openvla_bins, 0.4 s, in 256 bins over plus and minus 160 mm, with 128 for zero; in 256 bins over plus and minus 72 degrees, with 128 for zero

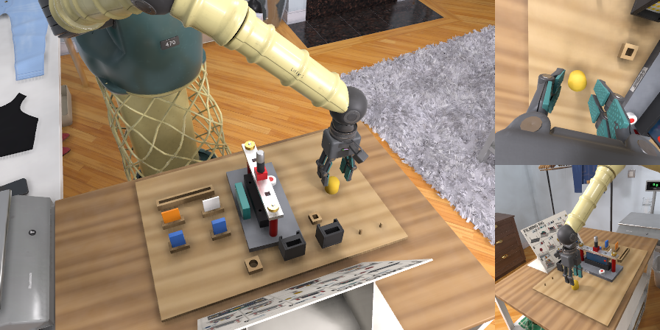R 236 22 1080, 3 68 73, -97 20 -15, 54. Base. Camera 894, -4 -69 -73

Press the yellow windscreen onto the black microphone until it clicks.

129 132 134 128 128 128 123 128 128 128
